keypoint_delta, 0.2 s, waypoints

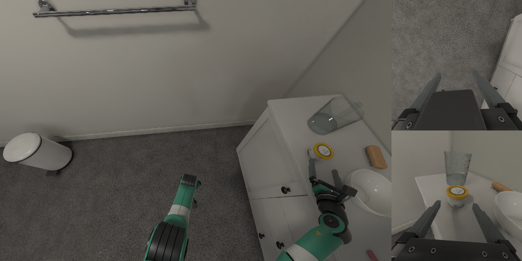R 535 578 134, 48 31 82, 86 1 -50, 80. L -27 826 72, 0 100 0, 94 0 34, 80. Base. Camera 1538, 0 88 47, 100 0 0

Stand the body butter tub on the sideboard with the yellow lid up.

done
